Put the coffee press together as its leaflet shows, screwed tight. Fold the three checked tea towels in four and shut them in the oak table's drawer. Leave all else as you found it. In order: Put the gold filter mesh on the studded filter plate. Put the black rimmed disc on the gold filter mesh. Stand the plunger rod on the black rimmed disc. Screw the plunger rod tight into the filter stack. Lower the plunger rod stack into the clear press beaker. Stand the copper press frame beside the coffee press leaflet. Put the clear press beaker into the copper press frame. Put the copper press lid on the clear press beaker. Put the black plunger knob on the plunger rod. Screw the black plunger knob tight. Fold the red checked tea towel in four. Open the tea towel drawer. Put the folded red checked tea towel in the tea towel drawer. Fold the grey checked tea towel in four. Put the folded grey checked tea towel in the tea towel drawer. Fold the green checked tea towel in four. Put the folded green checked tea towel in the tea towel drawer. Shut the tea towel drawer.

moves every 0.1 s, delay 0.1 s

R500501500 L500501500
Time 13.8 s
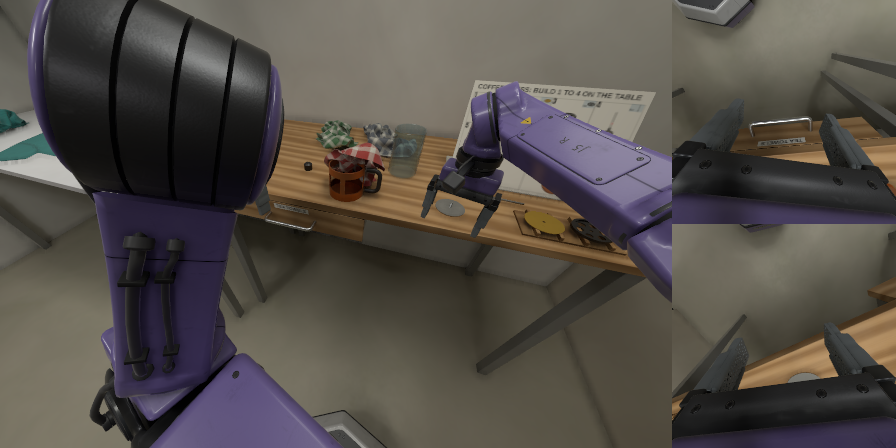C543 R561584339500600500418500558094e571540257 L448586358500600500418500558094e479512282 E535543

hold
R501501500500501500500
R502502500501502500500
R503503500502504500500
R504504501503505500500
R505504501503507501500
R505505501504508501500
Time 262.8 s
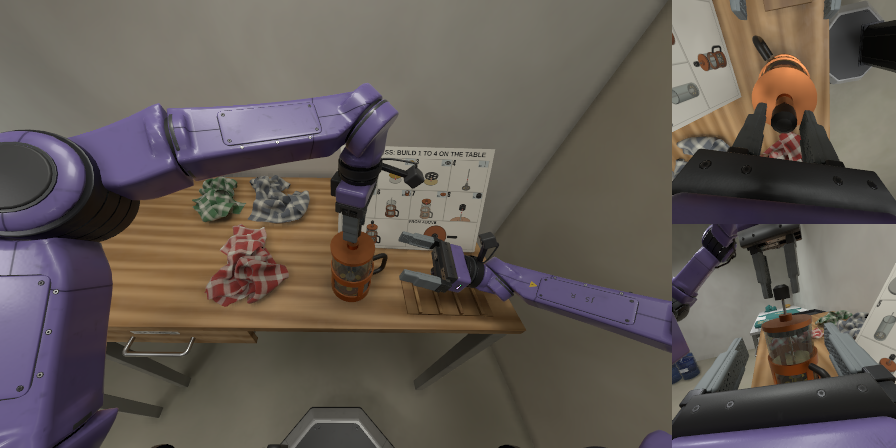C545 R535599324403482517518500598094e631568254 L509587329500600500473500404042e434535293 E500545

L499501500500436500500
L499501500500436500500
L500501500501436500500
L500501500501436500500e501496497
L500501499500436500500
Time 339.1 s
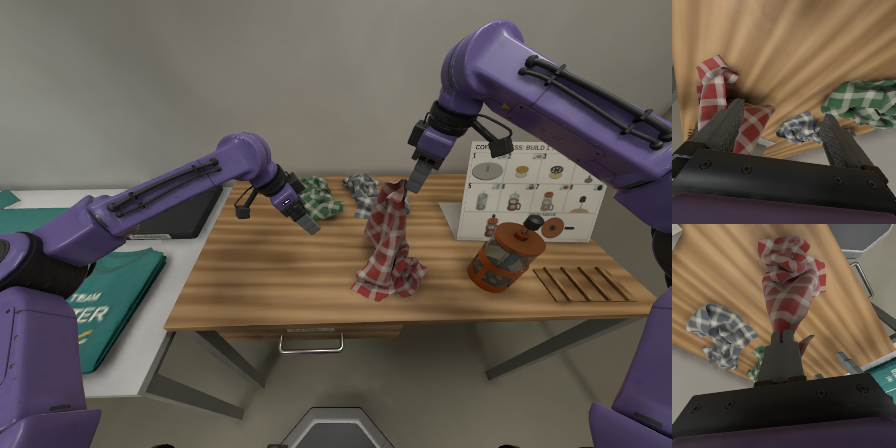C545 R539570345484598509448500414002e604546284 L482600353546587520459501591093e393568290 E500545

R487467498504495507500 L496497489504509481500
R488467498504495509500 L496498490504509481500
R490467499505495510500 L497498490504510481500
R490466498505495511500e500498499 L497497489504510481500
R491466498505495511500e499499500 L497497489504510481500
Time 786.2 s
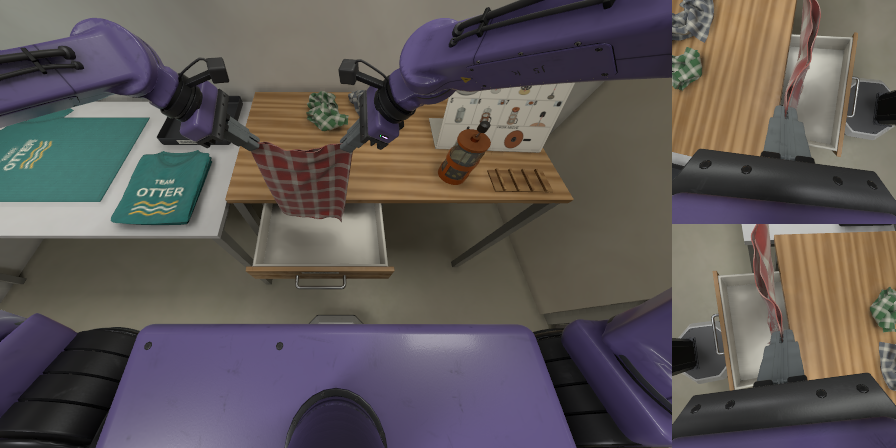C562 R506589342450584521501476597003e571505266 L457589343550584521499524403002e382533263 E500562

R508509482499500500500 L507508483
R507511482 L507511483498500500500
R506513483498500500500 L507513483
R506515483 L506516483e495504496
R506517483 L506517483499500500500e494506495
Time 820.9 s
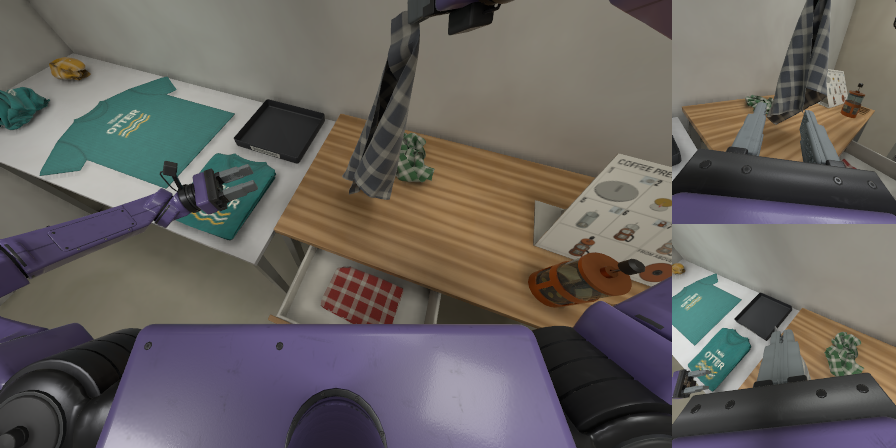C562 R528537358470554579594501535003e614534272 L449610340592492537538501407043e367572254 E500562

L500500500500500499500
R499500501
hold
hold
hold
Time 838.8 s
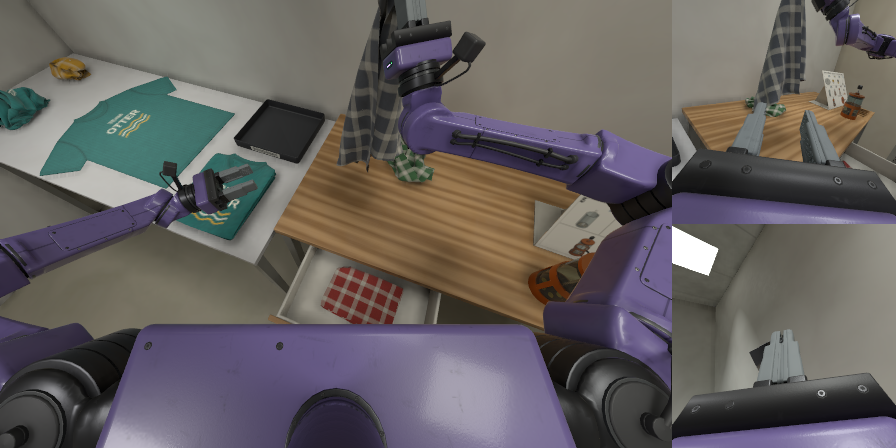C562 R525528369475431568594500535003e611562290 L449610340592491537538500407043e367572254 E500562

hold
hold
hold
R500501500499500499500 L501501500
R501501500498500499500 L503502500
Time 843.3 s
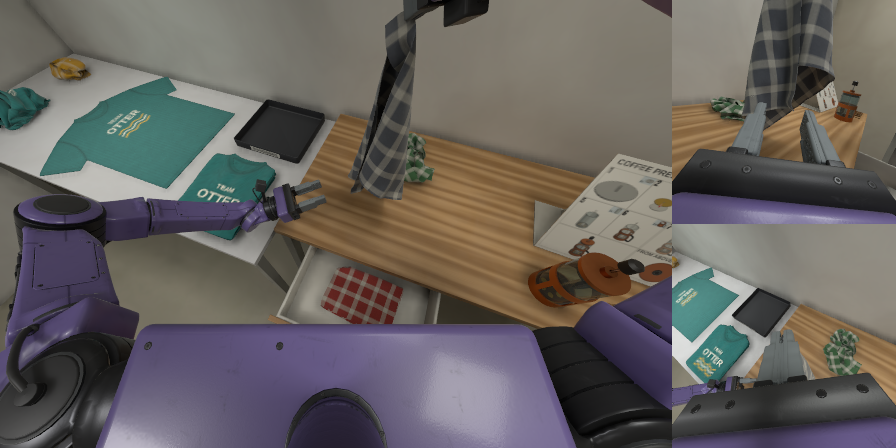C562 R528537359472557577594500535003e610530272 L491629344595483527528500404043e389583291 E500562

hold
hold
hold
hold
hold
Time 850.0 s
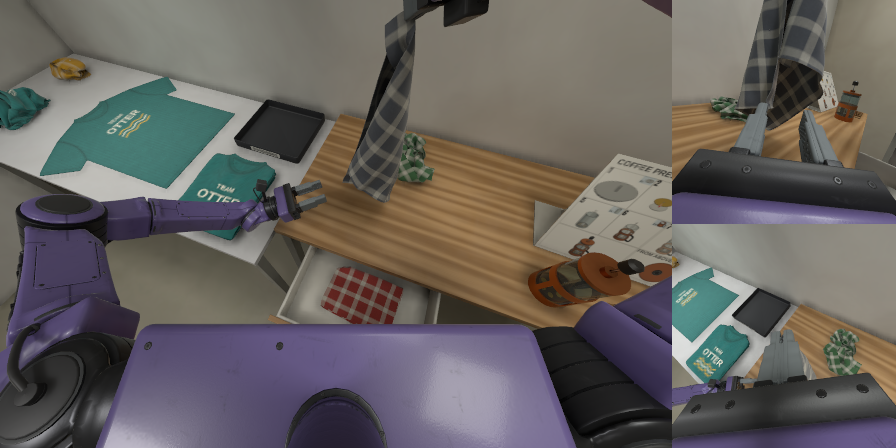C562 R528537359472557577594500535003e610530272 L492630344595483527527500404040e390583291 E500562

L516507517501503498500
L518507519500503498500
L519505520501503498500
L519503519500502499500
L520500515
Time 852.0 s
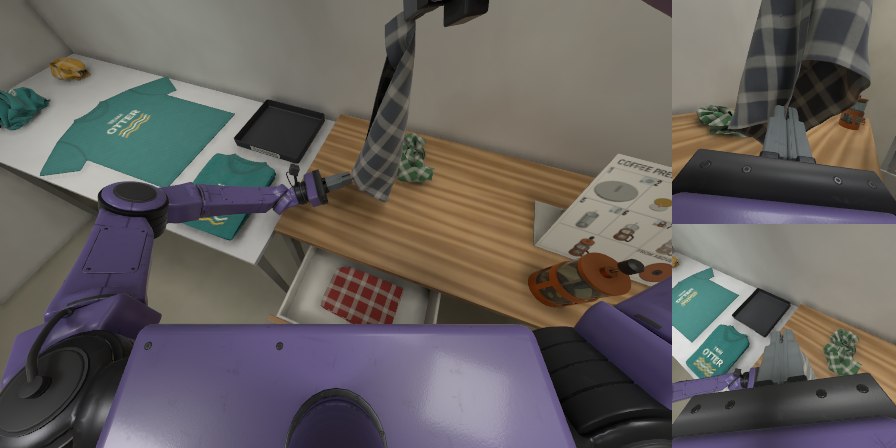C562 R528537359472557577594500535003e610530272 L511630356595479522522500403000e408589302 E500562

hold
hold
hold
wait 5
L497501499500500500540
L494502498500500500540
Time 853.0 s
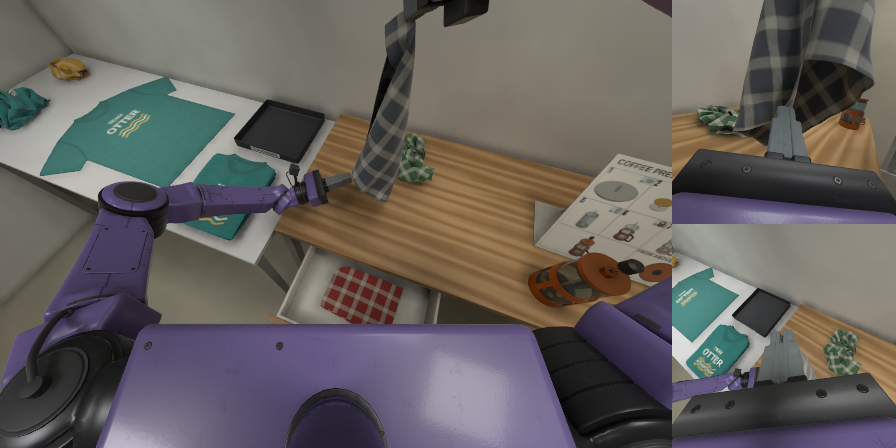C562 R528537359472557577594500535003e610530272 L511630356595479522522500403000e408589302 E500562

L488503497500500500540
L484504496500500500540
L481505495500500500540
L480505495500500500512
L479506495
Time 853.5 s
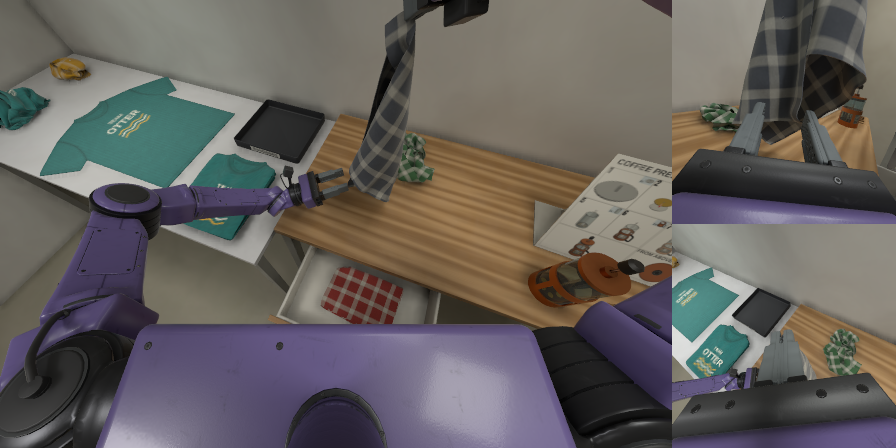C562 R528537359472557577594500535003e610530272 L506631355595479522522500403046e405589301 E500562

L481505496
L484504496
L489503497
hold
L498502499
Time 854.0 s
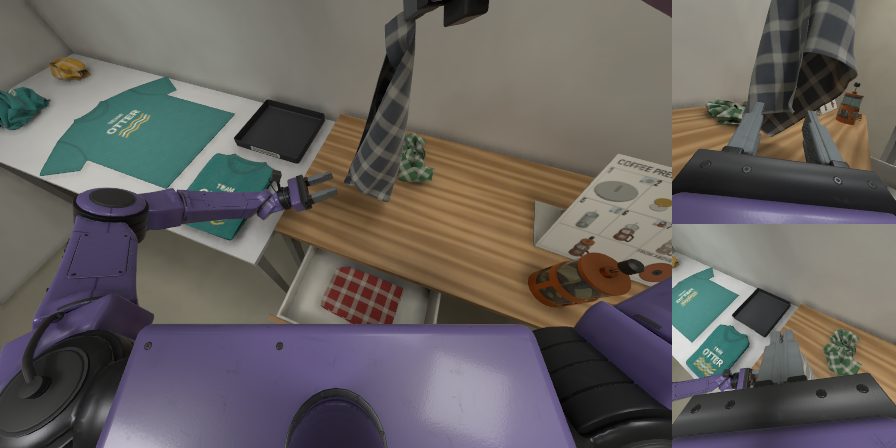C562 R528537359472557577594500535003e610530272 L499633353595480522523500403048e401588298 E500562

hold
hold
hold
hold
hold
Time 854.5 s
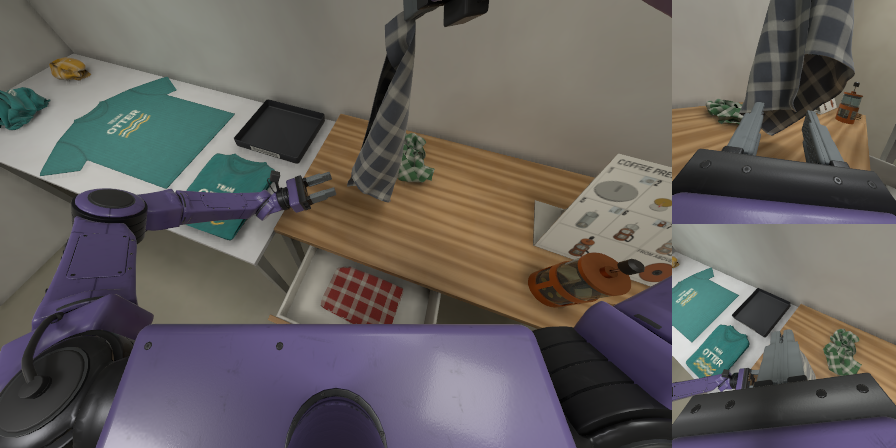C562 R528537359472557577594500535003e610530272 L498633353595479522523500403048e400588298 E500562

hold
hold
hold
hold
hold
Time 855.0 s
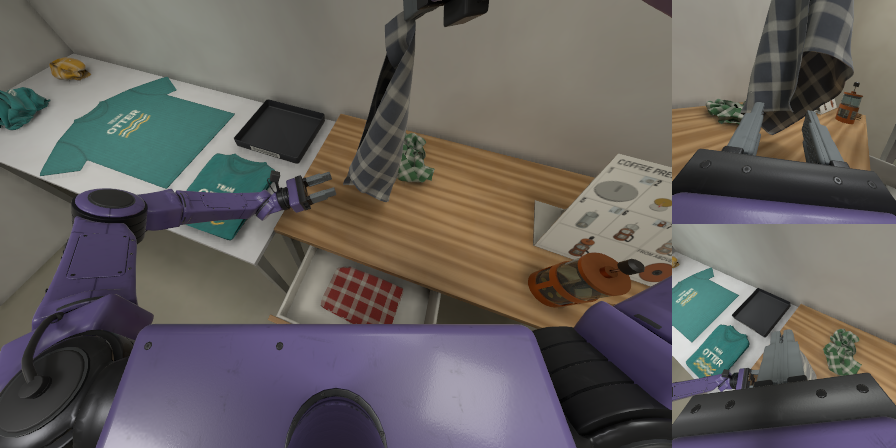C562 R528537359472557577594500535003e610530272 L498633353595479522523500403048e400588298 E500562

hold
hold
hold
hold
hold
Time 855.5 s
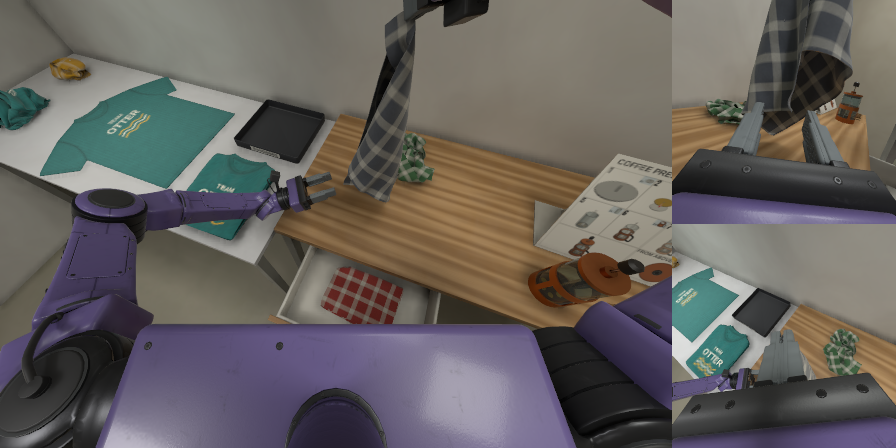C562 R528537359472557577594500535003e610530272 L498633353595479522522500403048e400588298 E500562

hold
hold
hold
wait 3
L501500499501500500491
L503499499501501500500
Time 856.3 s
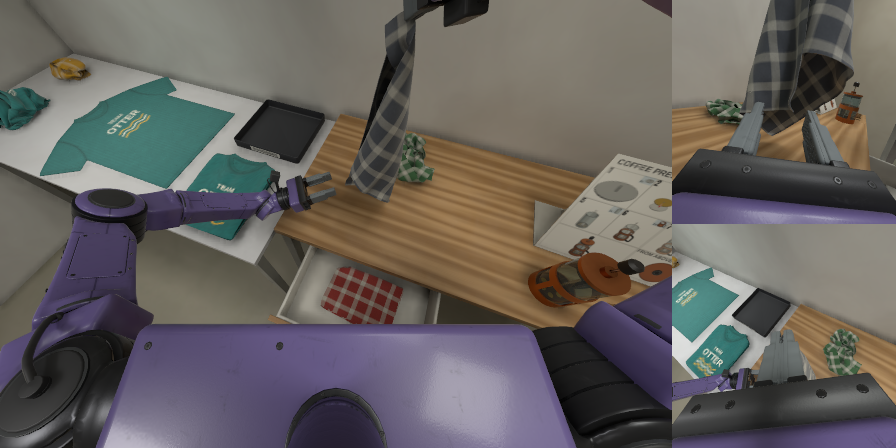C562 R528537359472557577594500535003e610530272 L498633353595479522522500403048e400588298 E500562

L507497498
L510496497500503500500
L514495496500503500500
L516495496500504500500
L517495498
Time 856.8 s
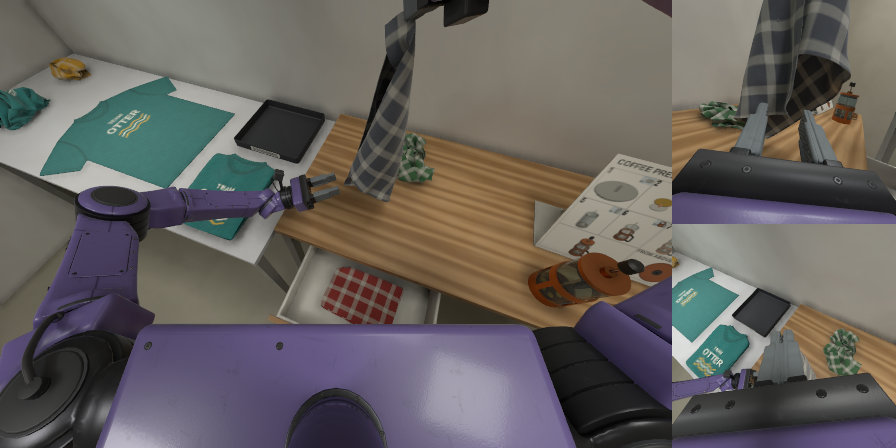C562 R528537359472557577594500535003e610530272 L502631352596479519519500402039e402588299 E500562

L517496499
L517496501
L517497501
L516497503
L514498503
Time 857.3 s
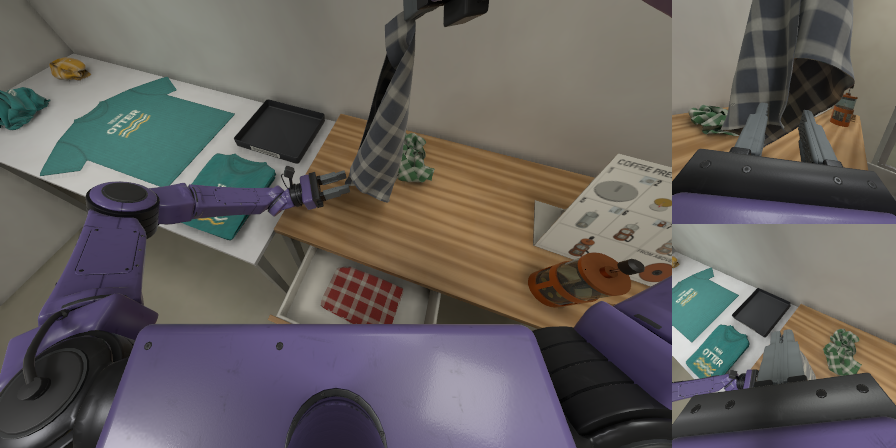C562 R528537359472557577594500535003e610530272 L509629352596479517518501402039e405588301 E500562

L510499503
L507500502
L504500501
hold
hold
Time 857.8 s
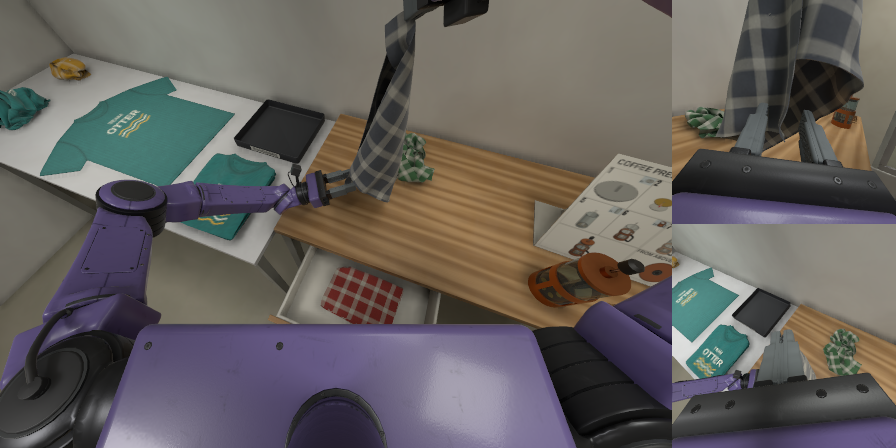C562 R528537359472557577594500535003e610530272 L513628353596479517518501402039e408588302 E500562

L500501500
hold
L500502500500501500488
L503502500
L505503501
L505503501
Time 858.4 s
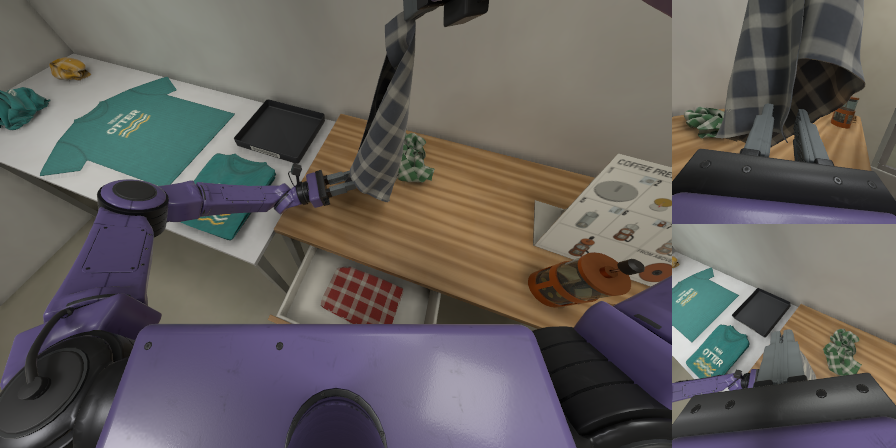C562 R528537359472557577594500535003e610530272 L514629353596479517517501401027e409588302 E500562

hold
hold
L500501499500499500483
hold
hold
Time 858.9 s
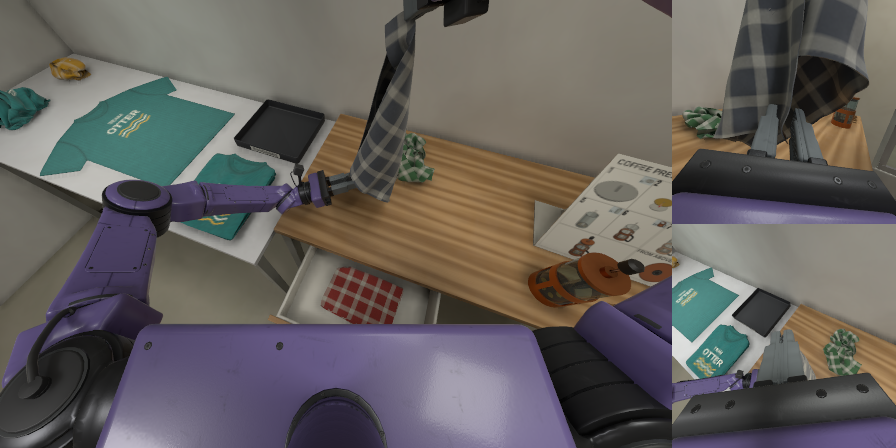C562 R528537359472557577594500535003e610530272 L515629353596479517517501402010e410589303 E500562

hold
L500501500
L500501500500500500495
L499501500500500500495
hold
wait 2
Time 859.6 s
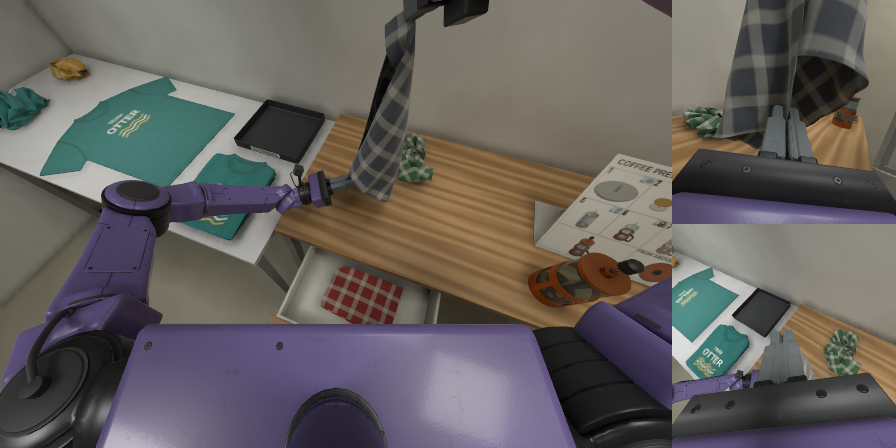C562 R528537359472557577594500535003e610530272 L514629353596479517518501402006e410589303 E500562

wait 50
L499500501
R501501498500499500500 L498499502500501501500
R502501497500497500500 L495497504500501502500
R503501495500495500500 L492495505499501503500
R504501494500494500500 L489492507499502504500
R505501493500493500500 L487489508499502505500
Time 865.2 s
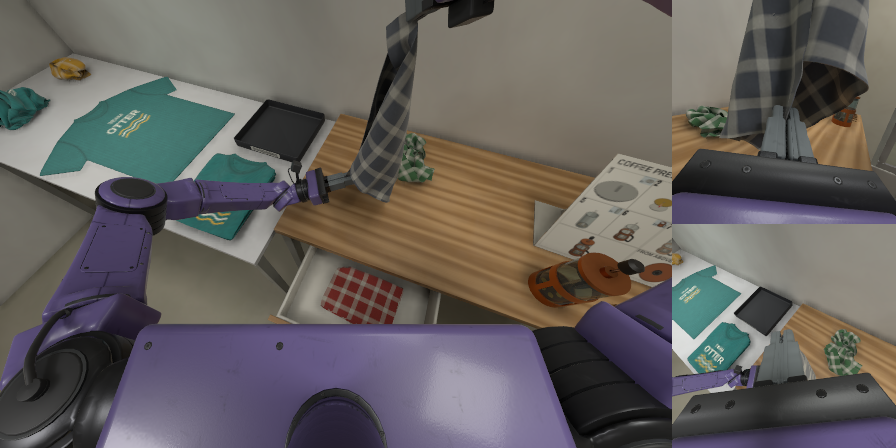C562 R529537358469557576592500538003e611531272 L513628355597482516517500401006e409587303 E500562

R506501492500491500500 L484486510499503506500
R507502491500490500500 L482484511499503507500
R508502490500489501500 L481481512499503508500
R509503489500489501500 L481480512499503508500
R509503488499488500500 L481478512499503508500
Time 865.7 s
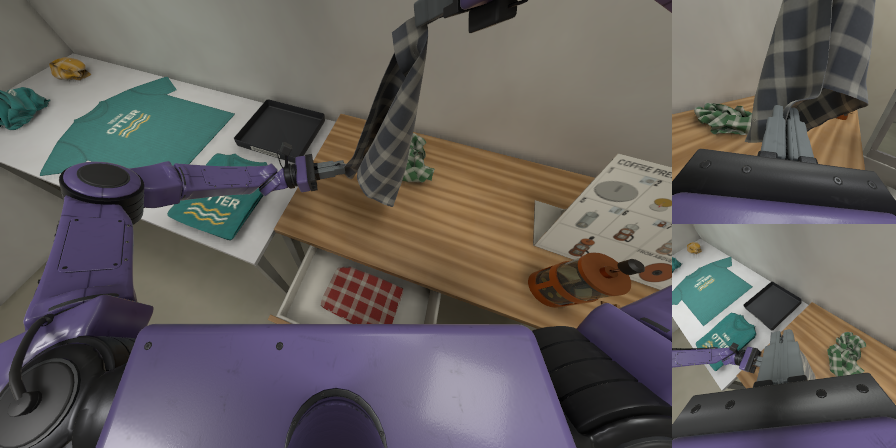C562 R531537354459557571586500550003e616536269 L505621359599491513513500401006e405578303 E500562

R509503488499488500500 L481476512499503508500
R509503488499488500500 L481475512499503508500
R509503488500488500500 L481474512499503508500
R510503488500488500500 L481474511499504509500
R510503488500488500500 L481473511500504510500
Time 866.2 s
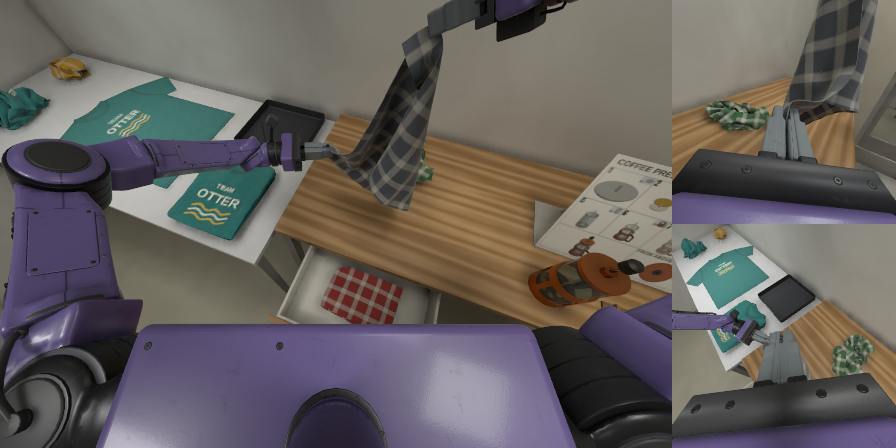C562 R535538349447557563576500565003e622542266 L497610364600503508508500400006e402565301 E500562

R510504488499487500500 L482471510500505512500
R510505488499487499500 L482470510500505512500
R511505487499487499500 L482468510500505513500
R511506487499487499500 L482467510501505513500
R511506486499486499500 L482465509501505513500
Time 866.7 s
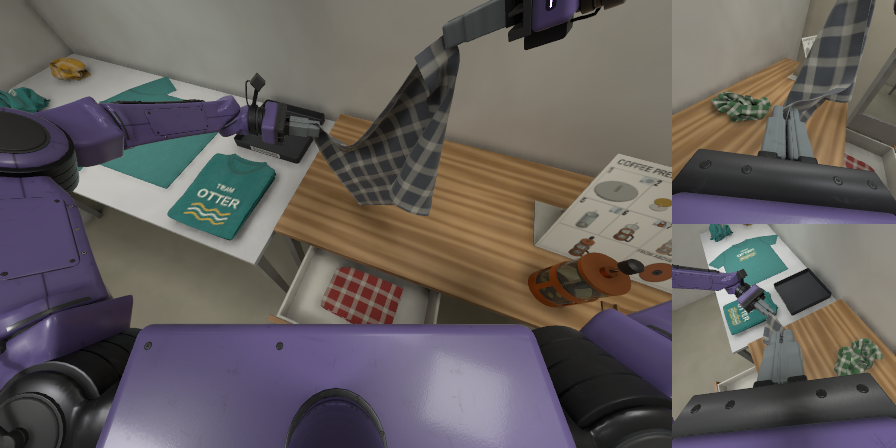C562 R540540344437558551563500578003e625547263 L489597369598521501501501400006e403552299 E500562

R511506486499486499500 L482464508501505513500
R512506486499487499500 L482462509500505513500
R512507487499487499500 L483460509500505514500
R512508487499487499500 L483460509500505513500
R512508487499487499500 L484460508501505513500
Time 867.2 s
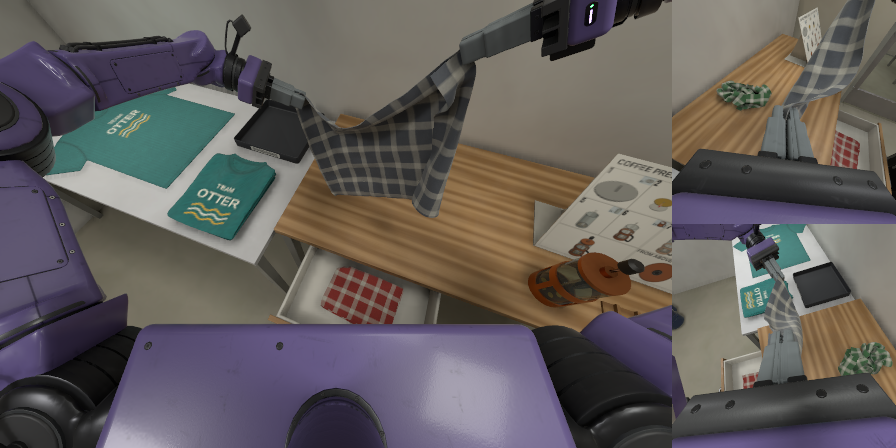C562 R545542338429560537546500589003e628552260 L481580373592540495494501400006e408541297 E500562

R511507488500488499500 L485463507501505511500
R509506489500490499500 L486465506501504510500
R508505491500491499500 L488471504500503508500
R506505492499493499500 L491476504500503507500
R505504494499495499500 L494483503500502505500
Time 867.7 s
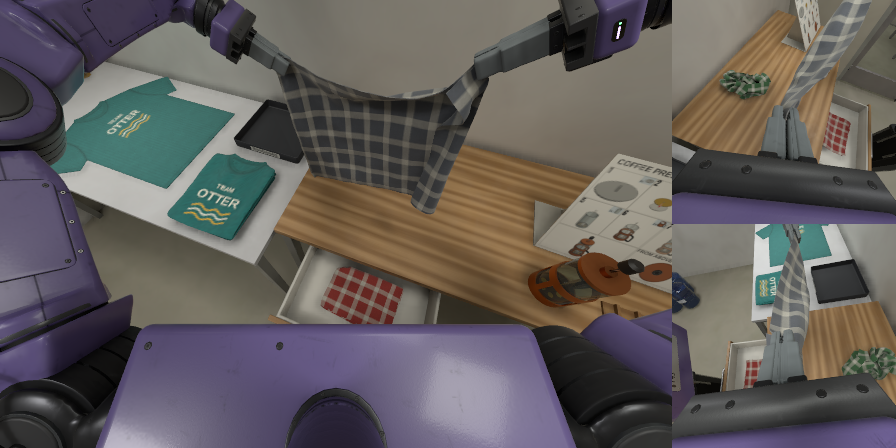C562 R549545333425561525532500595003e629554258 L475565376584554490488500401006e416537298 E500562

R503504496499497499500 L496489502500502503500
L498495501500501502500
R501501499
R500500500500499500500
hold
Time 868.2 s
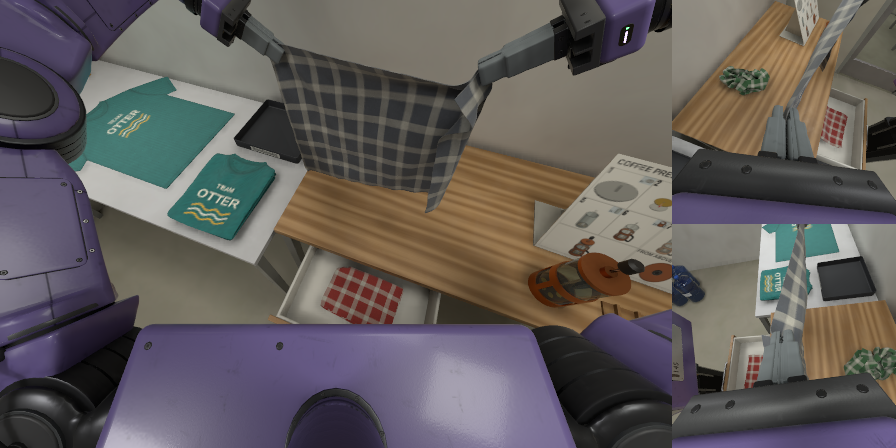C562 R550546332424562522528500596003e629555258 L473561377581557488486500401006e420538300 E500562

R500501500
hold
hold
hold
hold
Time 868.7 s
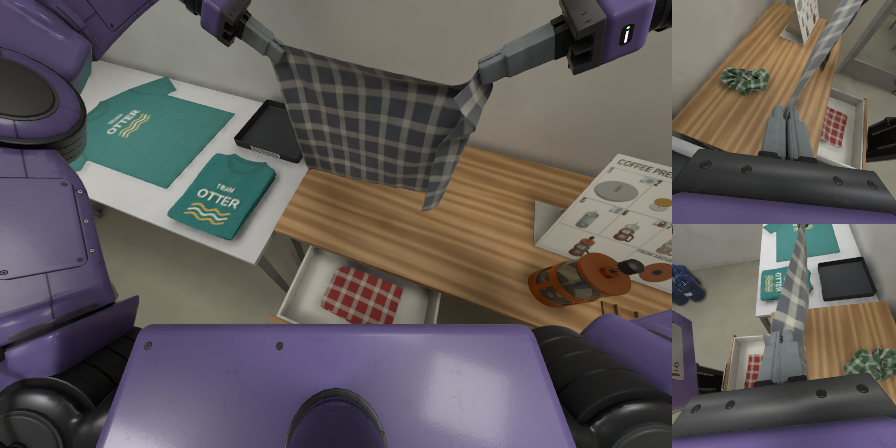C562 R551546332424561522528500596003e629555258 L474561377581557488486500401006e420538300 E500562

hold
hold
hold
hold
hold
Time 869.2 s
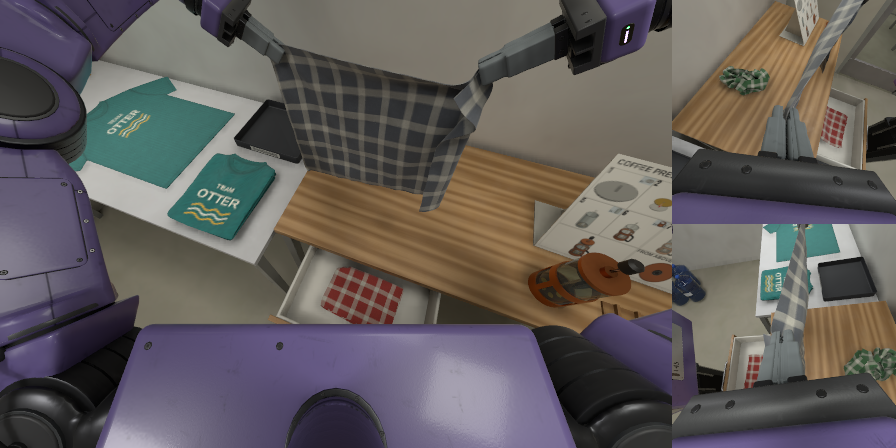C562 R551546332424561522528500596003e629555258 L474561377581557488486500401006e420538300 E500562

hold
hold
hold
hold
hold
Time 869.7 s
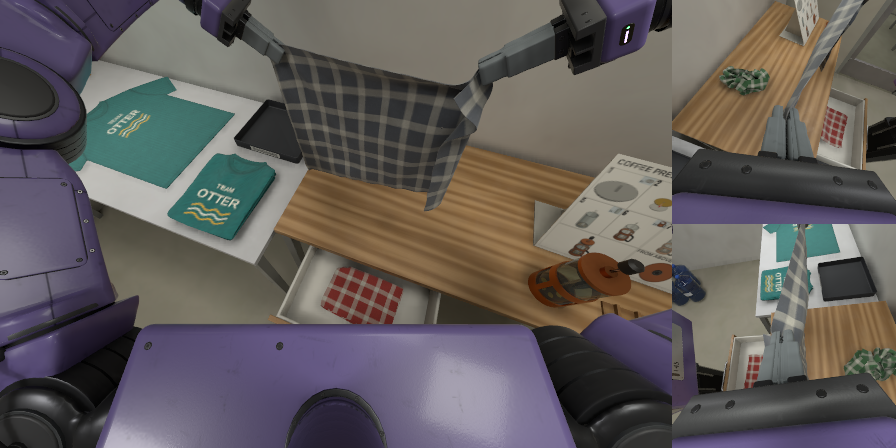C562 R551546332424561522528500596003e629555258 L474561377581557488486500401006e420538300 E500562

hold
hold
hold
hold
hold
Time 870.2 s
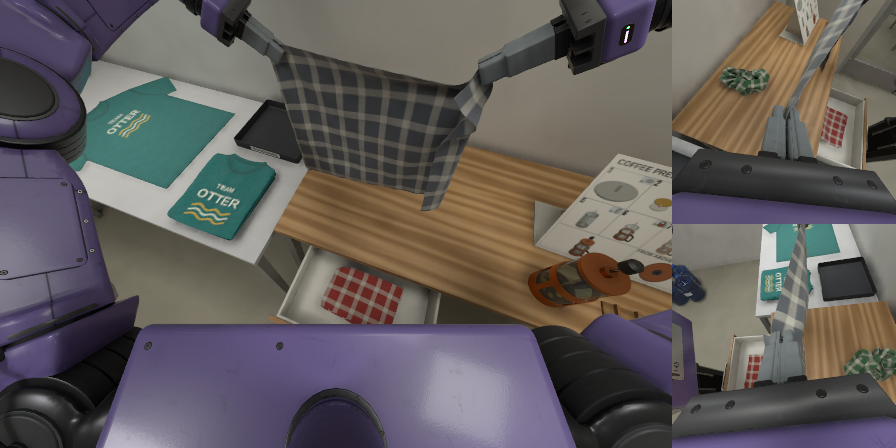C562 R551546332424561522528500596003e629555258 L474561377581557488486500401006e420538300 E500562

hold
hold
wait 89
R501502499 L501503499
R502503499 L502506499500499500500
R504505499 L504513500500498500500
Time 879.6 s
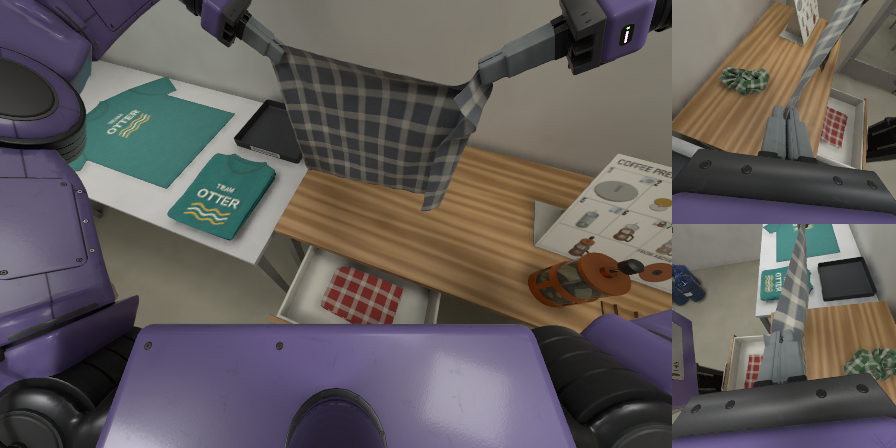C562 R551546332424561522528500596003e629555258 L474561376581557488486500401006e420538300 E500562

R506507500500501499500 L506518500
R508509500 L510525500500497500500
R509511500 L513530500500497500500
R510514500500501499500 L516536500500496500500
R511515500500501498500 L518540500500495500500
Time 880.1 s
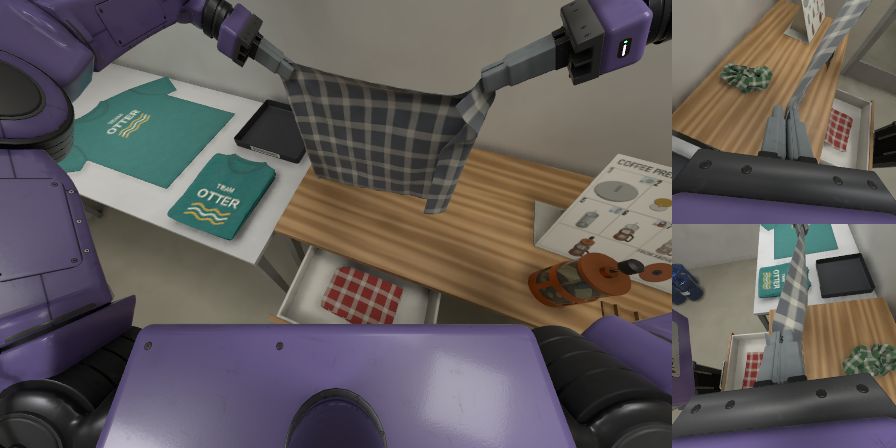C562 R554549332425562522529500596003e630556256 L478570377582557491489500401006e418537299 E500562

R511516500 L519543501500495500500
R510516501499501498500 L520545501500494500500
R509517501 L521546502501494500500
R508517502500501498500 L521546503501494500500
R507517502500501498500 L521546504501494500500
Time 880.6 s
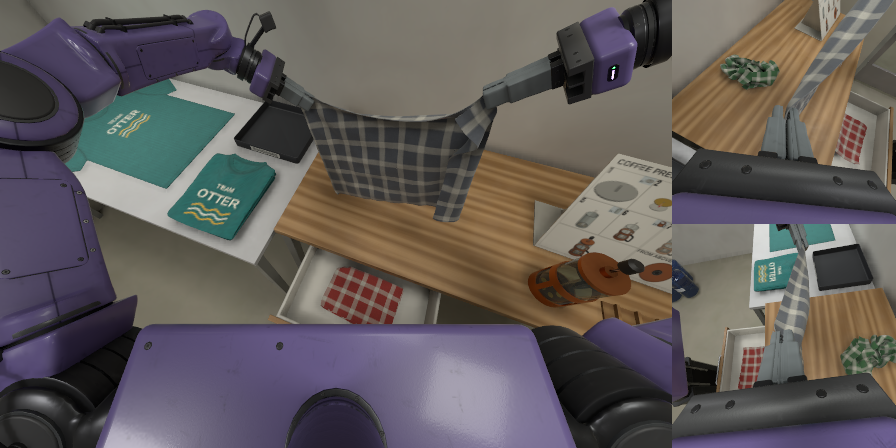C562 R558556332427564523530500595003e631560254 L486589377582557498497500400006e418538300 E500562

R506516503 L521546504500494499500
R505517504499502499500 L521546504500493499500
R504517504 L522547505500493498500
R503518503500502499500 L523546506500492498500
R503517503500501499500 L525546506501492498500
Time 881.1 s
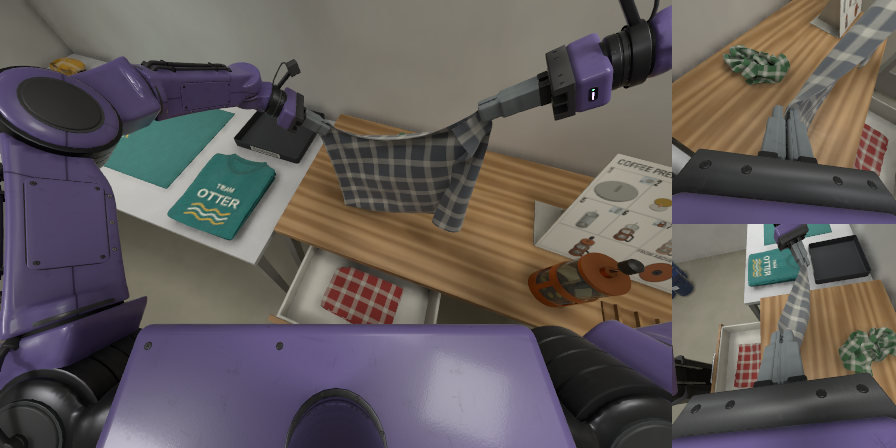C562 R560563334428565524532500595003e632562252 L496609379583556505506500400006e421545303 E500562

R502517503500501498500 L526544505501492498500
R502516503 L526543505501493498500
R501514503500501499500 L527541504500493498500
R501512503500501499500 L528539504500493498500
R501509502 L530536502500492498500
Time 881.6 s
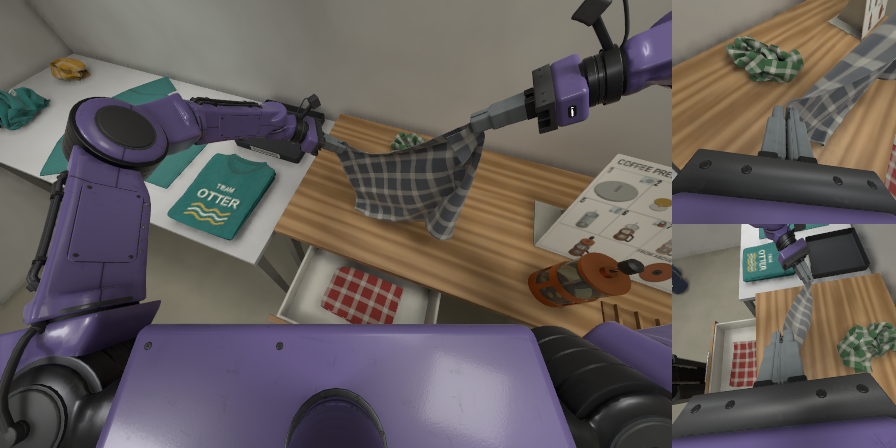C562 R561569335430566526534499594003e633564251 L507627381583553514517500401006e427555308 E500562

R501508501 L531533501501492498500
R501506500 L532531499501492498500
R501505500 L532529498501493499490
L531525497501493499500
R500503500 L529521497501494499500
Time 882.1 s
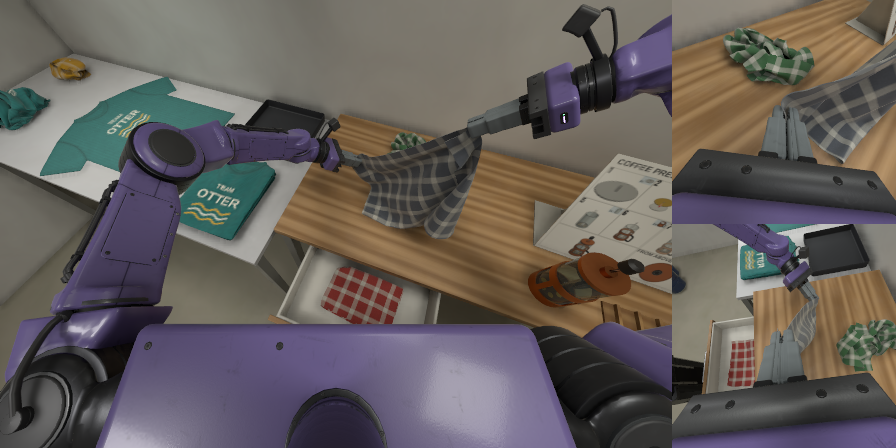C562 R562572336430567526534499594003e633564250 L520641381583552523527500404005e434566311 E500562

R500502500 L525518497500494498500
R500502500 L522514497500496498500
L515510498500497499500
L510506499
L505503499
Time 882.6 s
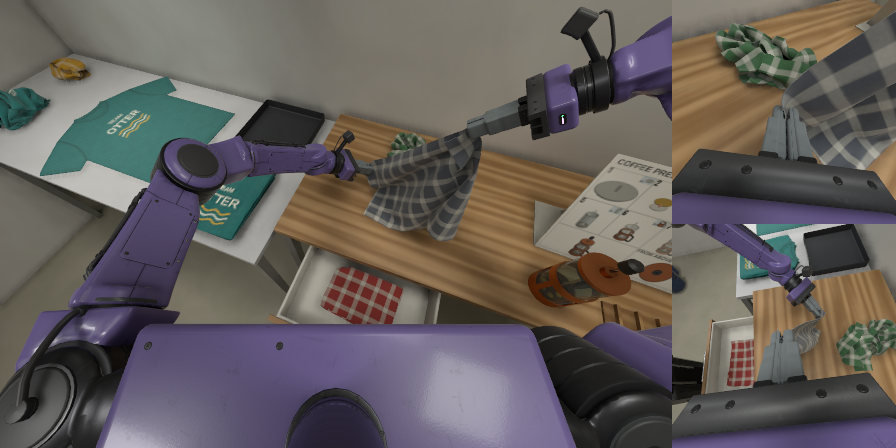C562 R562572336430567526534499594003e633565250 L530648380582550529533500406005e439574311 E500562

L502502500500499500500
hold
hold
hold
hold
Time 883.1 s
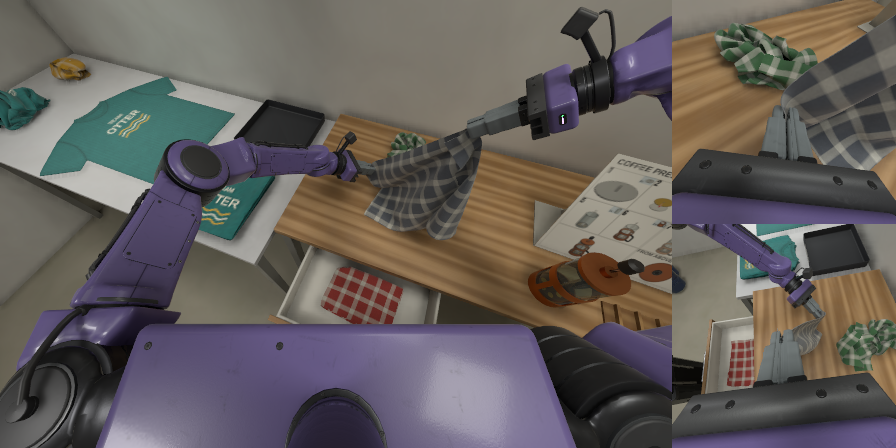C562 R562572336430567526534499594003e633565250 L531648380581550529534499406005e440574311 E500562

hold
hold
hold
hold
hold
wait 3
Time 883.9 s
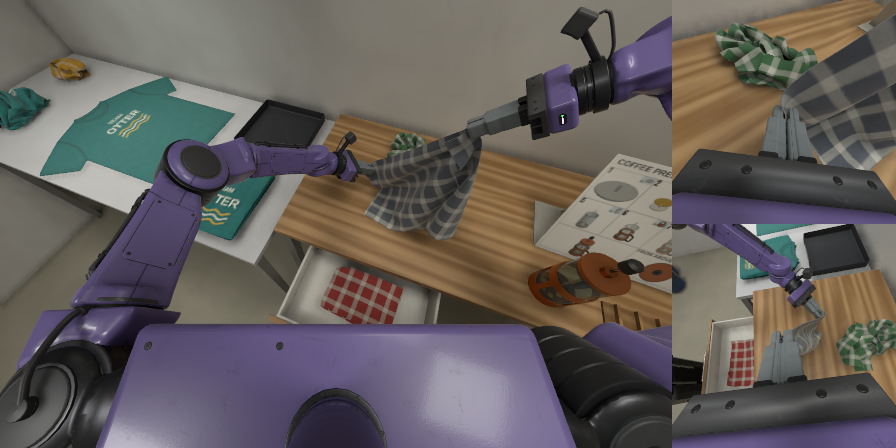C562 R562572336430567526534499594003e633565250 L531648380581550529534500406005e440574311 E500562

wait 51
R501504500499501499500
R504508501 L499500500
R508515502498502497500 L498499501
R512521503498502496500 L497499502
R516529504497503494500 L496498503
R520535504497504493500 L495498503
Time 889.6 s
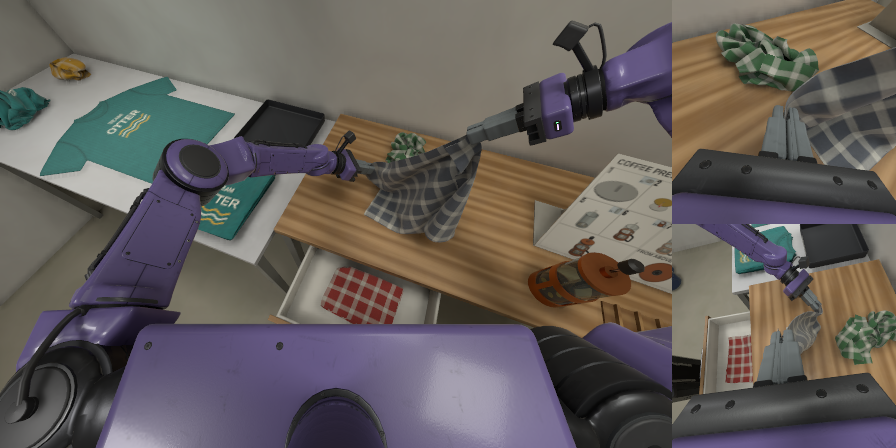C562 R565577337433570526536500593003e633565250 L530648380581550529534500406005e440574311 E500562

R522540505496505492500 L494496504
R523543505496506491500 L494496504
R523545505496506490500 L494496505500500501500
R523546506496506490500 L494496505
R522547506496506490500 L494496504
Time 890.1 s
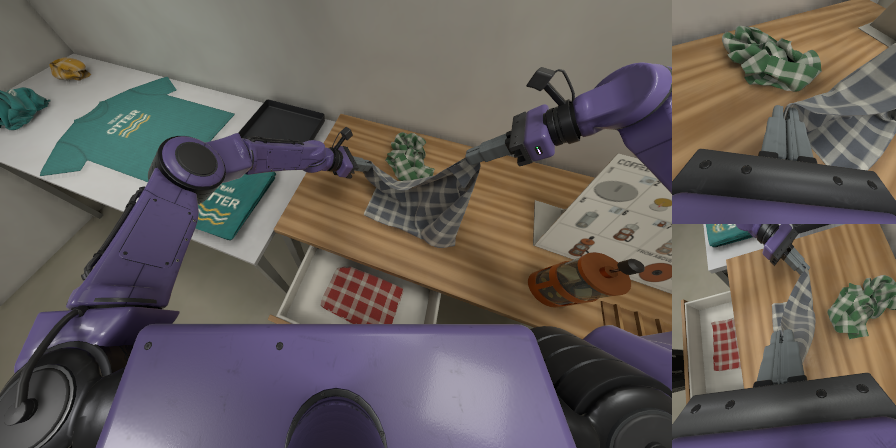C562 R574595339444579526543501590003e633568248 L528646382581551529534500406005e439573311 E500562

R521547506495506491500 L494496504
R519547505495506491500 L494496504
R518547505495506491500 L494496505500500501500
R518548505494506490500 L493495505
R517547506494507490500 L494495504
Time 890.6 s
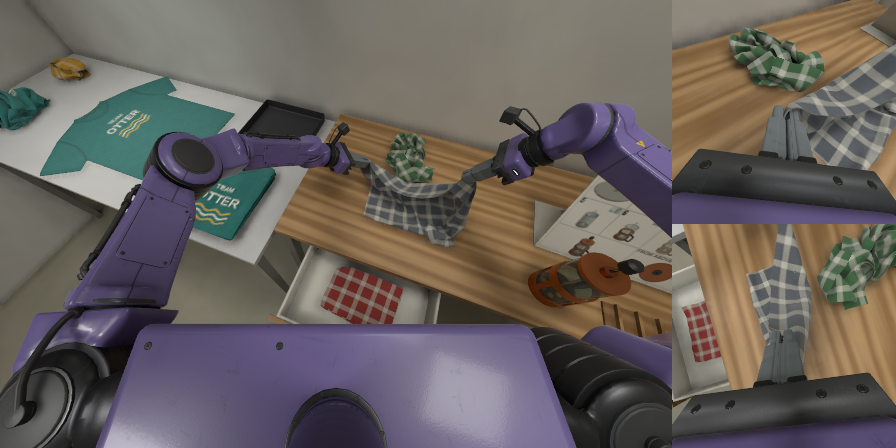C562 R583615342458587524551501586003e633569248 L525644384581551529534500406005e439571311 E500562

R517548506493507490500 L494495504
R516548505494507490500 L494496504
R516548505494507490500 L493496504
R515548504494507490500 L494496504500500501500
R513545504494507491500 L494495503
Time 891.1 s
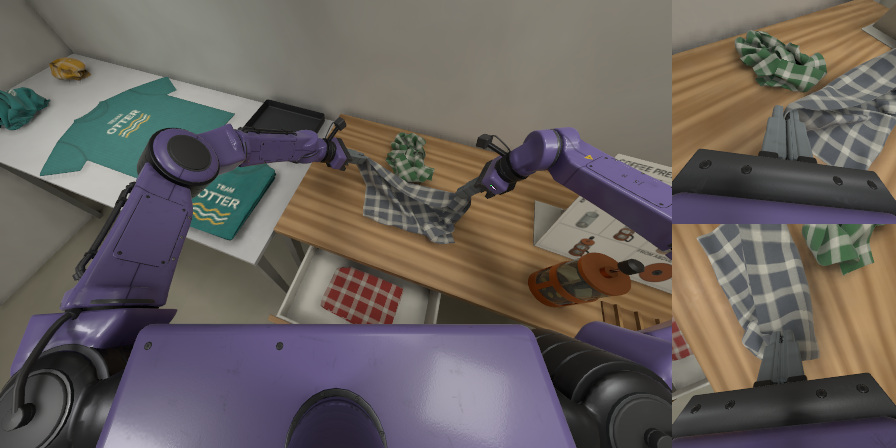C562 R590636344473595518560501580003e632569255 L523642386580552529534500406005e438569311 E500562

R512543504495506492500e494504521 L495495504
R510537504495505493500 L495496503
R508532503496504494500 L496498503
R505523502497503495500 L497498502
R503516501498503497500 L498499501
